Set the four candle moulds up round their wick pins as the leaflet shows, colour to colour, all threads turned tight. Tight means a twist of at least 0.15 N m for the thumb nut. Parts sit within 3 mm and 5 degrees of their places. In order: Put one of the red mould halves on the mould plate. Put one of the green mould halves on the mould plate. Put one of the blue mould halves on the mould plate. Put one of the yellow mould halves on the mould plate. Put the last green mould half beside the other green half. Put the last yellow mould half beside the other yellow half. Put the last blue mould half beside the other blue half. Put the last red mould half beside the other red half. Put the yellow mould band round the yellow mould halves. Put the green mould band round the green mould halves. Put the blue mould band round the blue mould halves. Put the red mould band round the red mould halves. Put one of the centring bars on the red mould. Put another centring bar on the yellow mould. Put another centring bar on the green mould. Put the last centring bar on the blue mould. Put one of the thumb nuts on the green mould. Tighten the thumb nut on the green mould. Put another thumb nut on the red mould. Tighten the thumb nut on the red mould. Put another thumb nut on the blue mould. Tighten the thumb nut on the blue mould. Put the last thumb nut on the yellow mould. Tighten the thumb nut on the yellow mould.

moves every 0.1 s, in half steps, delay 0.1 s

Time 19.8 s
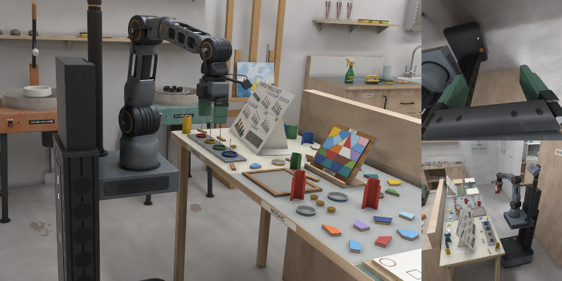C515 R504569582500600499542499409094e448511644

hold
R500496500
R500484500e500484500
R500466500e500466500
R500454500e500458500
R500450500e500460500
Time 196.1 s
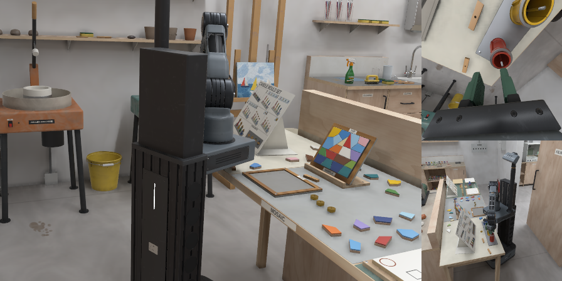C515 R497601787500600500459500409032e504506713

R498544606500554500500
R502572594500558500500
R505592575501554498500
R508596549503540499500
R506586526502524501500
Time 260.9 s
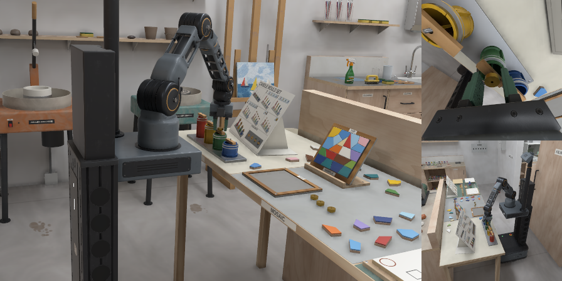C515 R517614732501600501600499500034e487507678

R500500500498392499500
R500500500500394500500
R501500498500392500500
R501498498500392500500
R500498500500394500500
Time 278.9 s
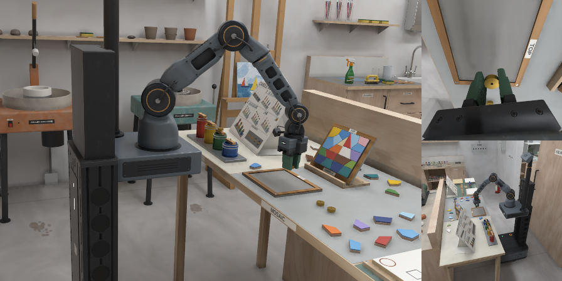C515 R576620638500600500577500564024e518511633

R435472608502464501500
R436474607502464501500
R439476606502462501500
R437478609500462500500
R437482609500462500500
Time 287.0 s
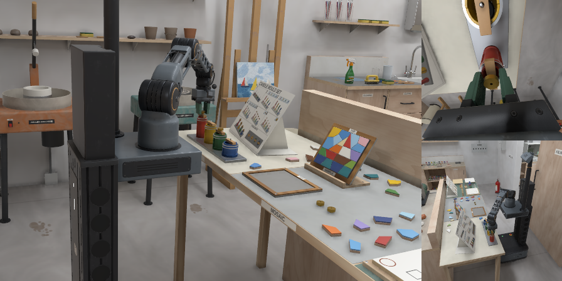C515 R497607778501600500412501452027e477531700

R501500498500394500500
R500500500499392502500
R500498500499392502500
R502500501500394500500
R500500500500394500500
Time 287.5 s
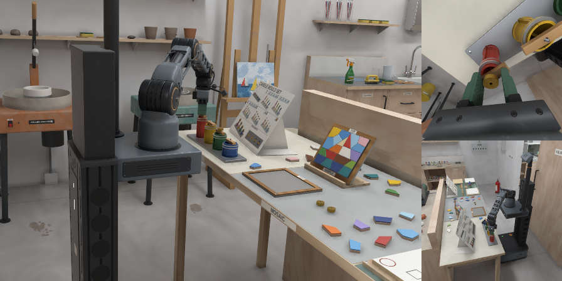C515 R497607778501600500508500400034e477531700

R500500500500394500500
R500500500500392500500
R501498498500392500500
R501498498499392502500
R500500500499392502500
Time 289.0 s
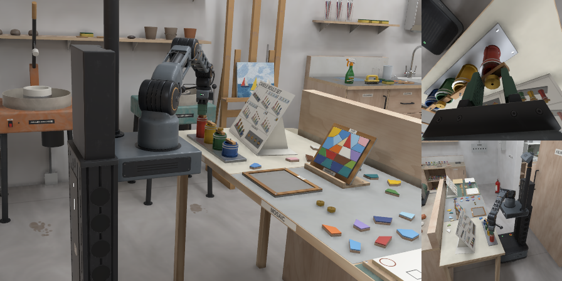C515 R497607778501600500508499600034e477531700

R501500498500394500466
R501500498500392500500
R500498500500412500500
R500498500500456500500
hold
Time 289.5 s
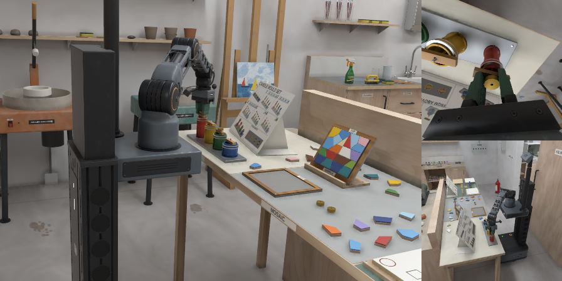C515 R497607778501600501417501556025e477530700

hold
hold
hold
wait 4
R500498500500546500500
R500498500500592500500
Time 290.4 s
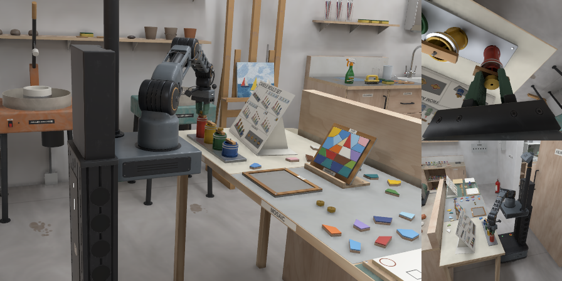C515 R497607778501600501414501551025e477530699

R500498500500606500500
R501498498500606500500
R501498498500608500500
R501498498500606500500
R501498498500608500500
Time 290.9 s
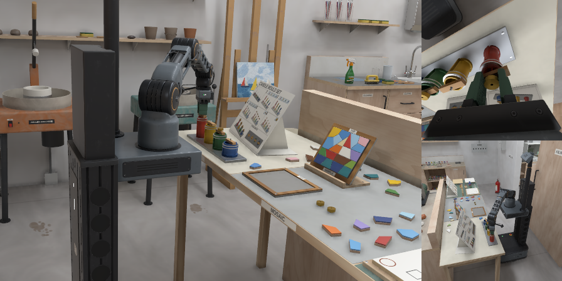C515 R497607778501600500492500600025e477531700

R502498496500608500500
R502496496500608500500
R500496496501606498500
R500496496501608498500
R500496496500608500500
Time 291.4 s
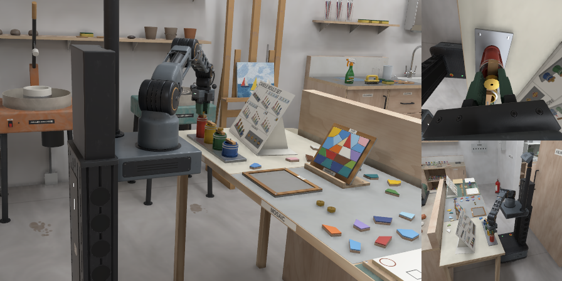C515 R497607778501600500575499566025e477531700

R500496496498608499500
R500496496498608499500
R498496495500608500500
R498496495501606498500
R498496495498608499500
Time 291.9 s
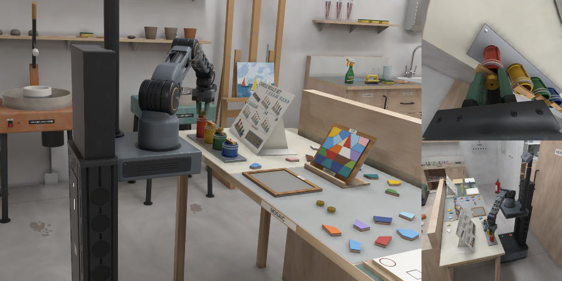C515 R497607778501600501592500460025e477531700

R498496495498608499500
R498496495500608500500
R497496496500608500500
R497496496500608500500
R497496496500608500500
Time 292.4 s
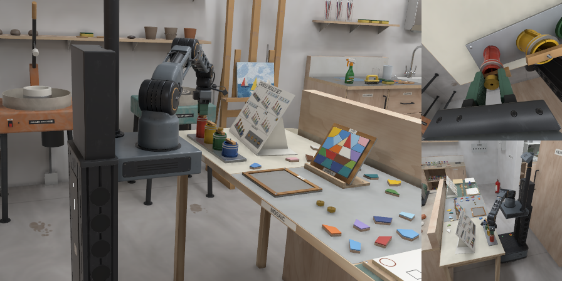C515 R497607778501600500523500403025e477531700

R497496496500608500500
R496496498500606500500
R496496498500606500500
R496496498501608498500
R498496499499608497500
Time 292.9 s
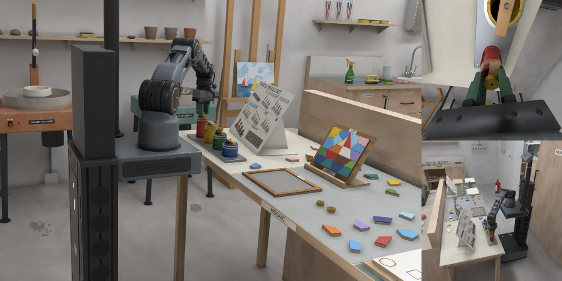C515 R497607778501600500429501430025e478531700

R498496499500594500510
R498496499500518500500
R498496499500434500500
R498496499500398500500
R498498499500392500500
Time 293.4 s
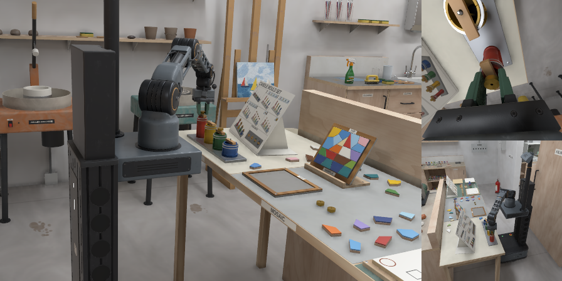C515 R497607778501600500403501478025e477531700

R500502500500392500500
R502500501500394500500
R500500500500392500500
R501500498499392502500
R501500498499392502500
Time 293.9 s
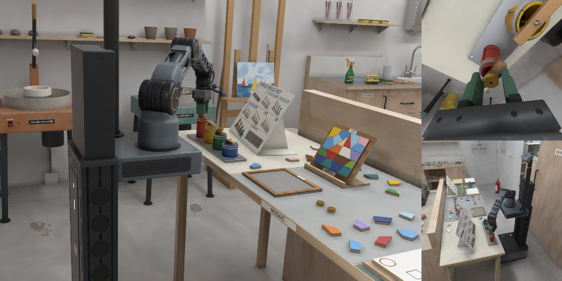C515 R497606778501600501478501402035e477530700

R500500500500392500500
R500500500500394500500
R500500500500394500500
R500500500500392500500
R500498500500392500500
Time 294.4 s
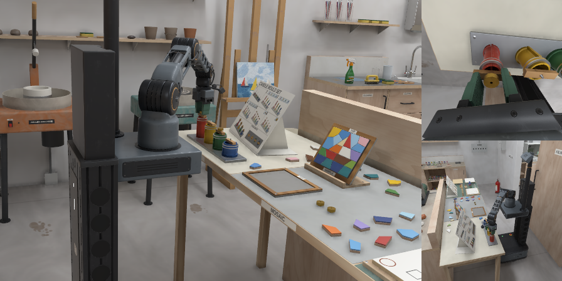C515 R497607778501600501572500431035e477530700

R500498500498394499500
R501500498498392499500
R500502500499392502500
R500500500499392502500
R500500500500394500500
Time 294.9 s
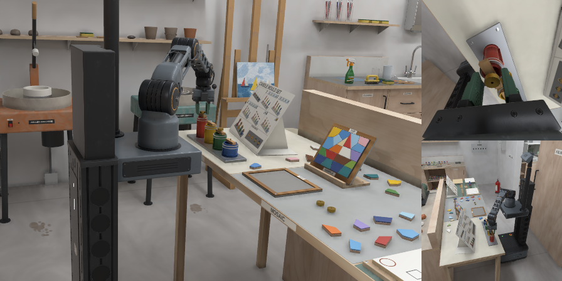C515 R497607778501600500599499517035e477531700

R500498500500392500500
R500498500500392500500
R500500500500392500500
R500500500499392502500
R500500500499392502500
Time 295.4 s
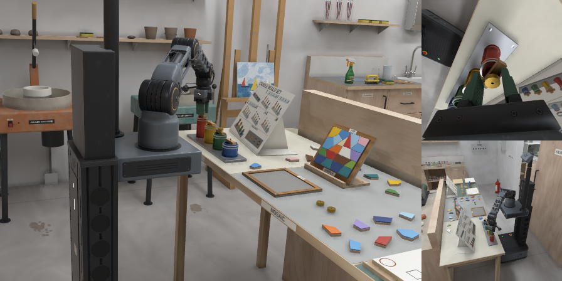C515 R497606778501600500527499596035e477531700

R501500498500392500500
R501500498500394500465
R500500500500394500500
R500500500500400500500
R500500500500438500500
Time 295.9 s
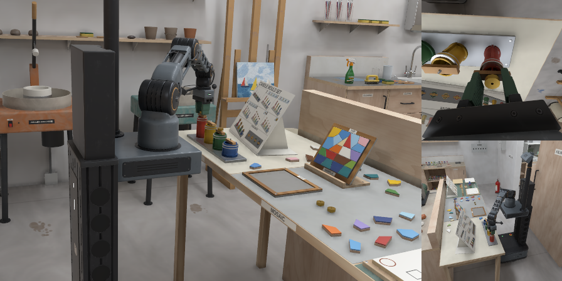C515 R497607778501600500432501573035e477531700

R500498500500480500500
hold
R500500500500500500500
hold
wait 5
R500502500500546500500
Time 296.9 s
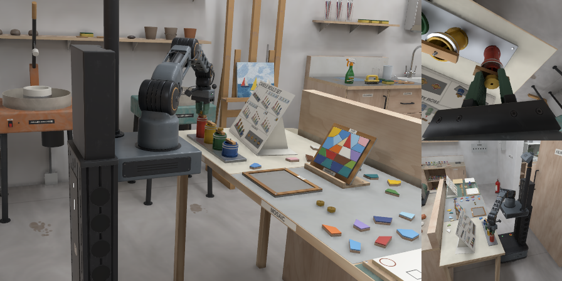C515 R497607778501600500414501551025e477531700

R500502500500592500500
R500502500500604500500
R500500500500606500500
R501500498501608498500
R501500498501608498500
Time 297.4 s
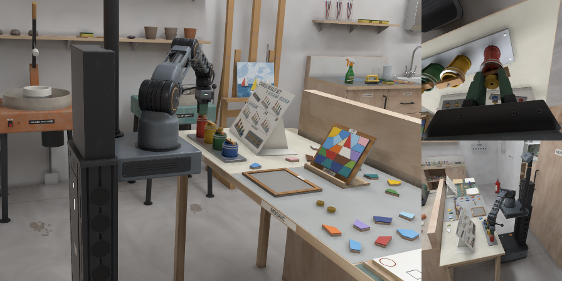C515 R497607778501600500482500598025e477531700

R501500498500606500500
R501500498500608500500
R502500496501608498500
R500500496501608498500
R500500496501608498500
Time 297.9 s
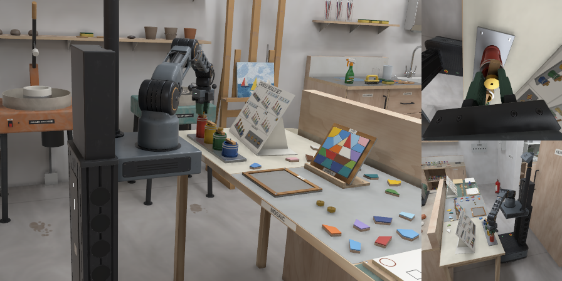C515 R497607778501600500575499566025e477531700

R500500496500608500500
R500500496500608500500
R498500495500606500500
R498500495498608499500
R498500495498606499500
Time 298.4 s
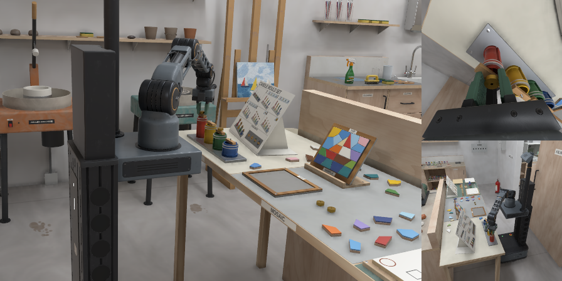C515 R497607778501600501595500469025e477531700

R498500495498606499500
R498500495498608499500
R497500496498606499500
R497500496498608499500
R497500496498610499500
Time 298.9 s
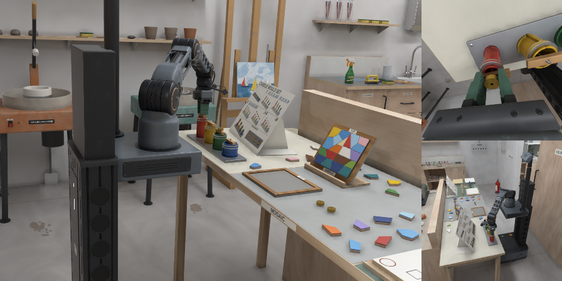C515 R498607778501600501534500406025e478531700

R496500498498608499500
R496500498500608500500
R496500498500608500500
R496500498500606500500
R496500498500606500500
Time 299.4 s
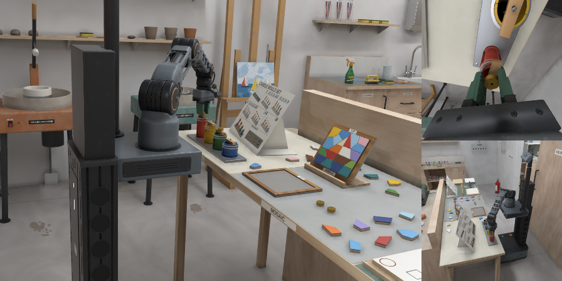C515 R497607778501600500428501430025e477531700

R497500501500606500500
R497500501500594500510
R497500501500518500500
R497500501500436500500
R497500501500396500500
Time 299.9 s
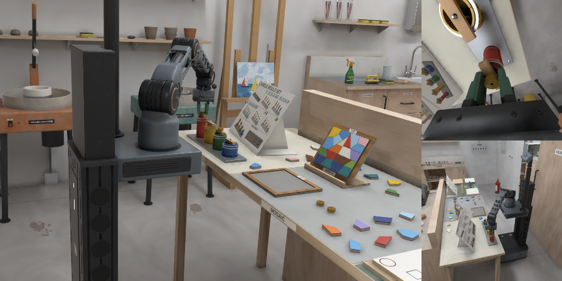C515 R497607778500600500401501486025e477531700

R500500500500390500500
R500498500500392500500
R500498500500392500500
R500500500500392500500
R501500498500394500500
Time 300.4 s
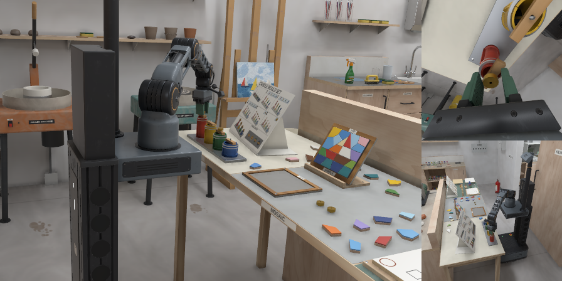C515 R497607778501600500469501405035e477531700

R501500498500394500500
R500500500499392502500
R500500500497392501500
R500500500500392500500
R500500500500392500500
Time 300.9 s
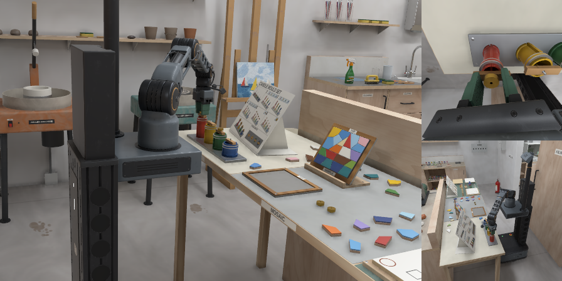C515 R497607778501600500557499418035e477531700

R500498500500392500500
R500500500499392502500
R500500500499392502500
R500500500500392500500
R500500500500392500500
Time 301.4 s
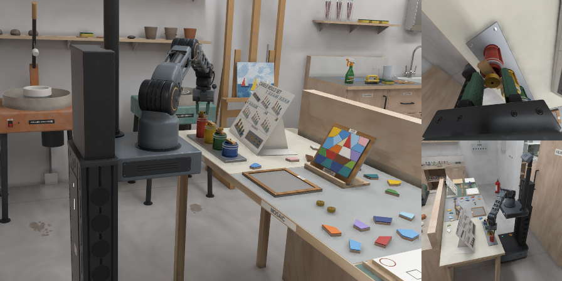C515 R497607778501600500600499506035e477531700

R500500500500394500500
R501500498500392500500
R501500498500392500500
R500498500500392500500
R500498500499392502500
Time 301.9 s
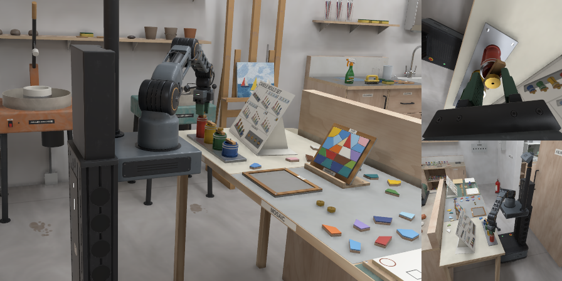C515 R497607778501600500537499593035e477531700

R500500500499392502500
R500500500500392500500
R500500500500392500465
R500500500500394500500
R500500500500402500500
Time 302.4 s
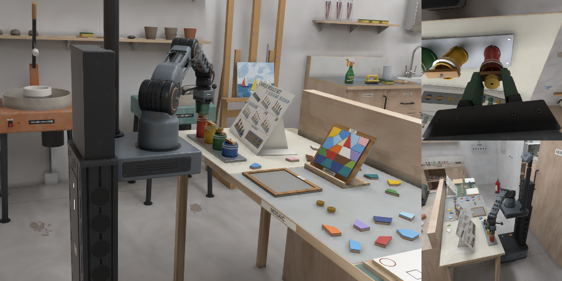C515 R497607778501600500447500585035e477531700

R500500500500438500500
R500500500500478500500
hold
hold
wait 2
R500500500500546500500
